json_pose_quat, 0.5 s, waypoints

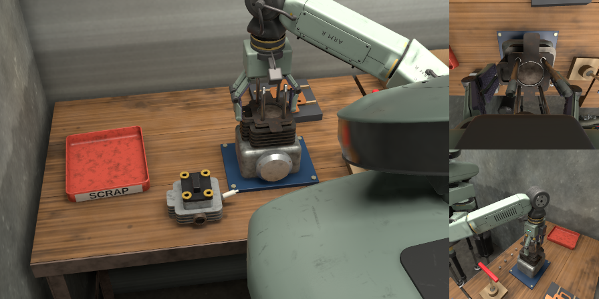R 719 -15 157, 1 0 -100, -14 -99 0, 98. Base. Camera -133 288 846, 73 -19 -66, -26 -97 -2
{"arm": {"position": [0.719, -0.015, 0.157], "rotation": [0.000, 0.998, -0.069, 0.003], "gripper": 0.098}, "base": [0.000, 0.000, 0.000]}

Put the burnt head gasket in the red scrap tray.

{"arm": {"position": [0.719, -0.015, 0.253], "rotation": [0.001, 0.998, -0.069, 0.003], "gripper": 0.091}}
